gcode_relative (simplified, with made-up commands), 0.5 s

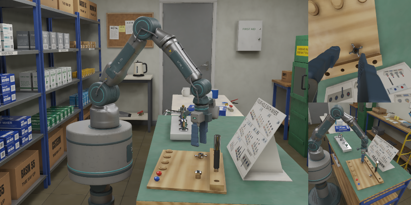R 524 -192 90, 5 6 -100, 59 80 8, 52. Base. Camera 395 -1672 528, -6 98 -17, 100 6 0

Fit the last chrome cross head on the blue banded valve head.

G91 G1 X7.6 Y11.2 Z-49.9
